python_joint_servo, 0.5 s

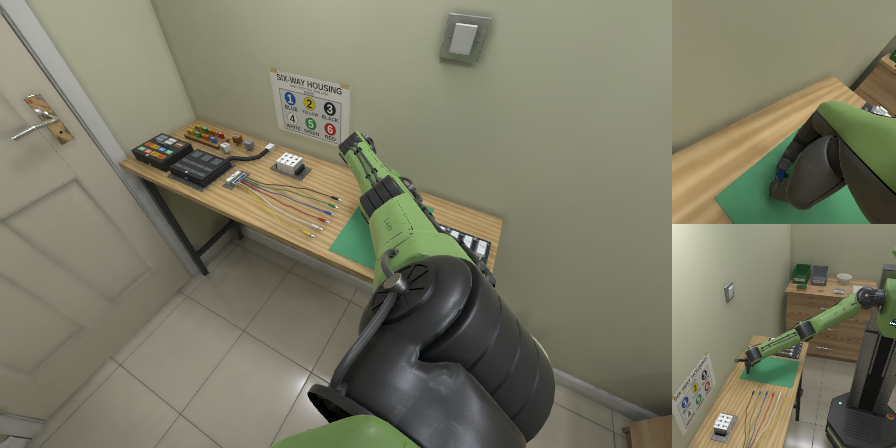R joints 38 50 31 -90 115, 356 -712 818, 7 -12 -99, -88 -48 0, 2, tips 15 35 124, 16 61 125, 7 44 69, -10 41 61. Torso joints 679. Head -55 48. Camera 95 -65 1433, 38 -55 -74, -82 -57 0
arm.servo_j([0.664, 0.865, 0.541, -1.579, 2.013])
arm.gripper.move(0.002)
arm.move_thumb(0.015, 0.035, 0.124)
arm.move_index(0.016, 0.061, 0.125)
arm.move_middle(0.007, 0.044, 0.069)
arm.move_ring(-0.010, 0.041, 0.061)
torso.move(0.679)
head.move(-0.961, 0.839)

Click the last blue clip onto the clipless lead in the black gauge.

arm.servo_j([0.661, 0.861, 0.533, -1.568, 2.017])
arm.gripper.move(0.000)
arm.move_thumb(0.016, 0.045, 0.121)
arm.move_index(0.018, 0.051, 0.122)
arm.move_middle(0.007, 0.044, 0.065)
arm.move_ring(-0.010, 0.042, 0.057)
torso.move(0.697)
